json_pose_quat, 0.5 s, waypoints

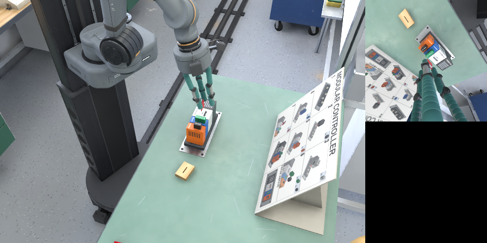R 465 84 178, 23 8 -97, -90 -37 -25, 28. Camera 981 -504 934, -49 47 -74, 71 71 -3
{"arm": {"position": [0.465, 0.084, 0.178], "rotation": [0.100, -0.825, 0.552, -0.074], "gripper": 0.028}}

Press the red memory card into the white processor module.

{"arm": {"position": [0.452, 0.115, 0.134], "rotation": [0.078, -0.836, 0.542, -0.047], "gripper": 0.000}}
